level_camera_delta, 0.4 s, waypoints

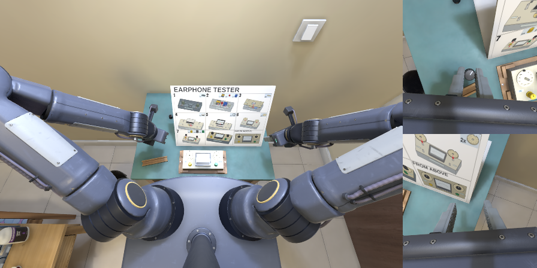R 304 660 323, -18 91 38, 91 0 41, 47. L -179 672 323, 10 96 27, 94 0 -34, 18. Base. Head 0 63. Camera 1563, 0 89 45, 100 0 0

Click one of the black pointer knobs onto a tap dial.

R500500500 L562499471503448503482 B500500500
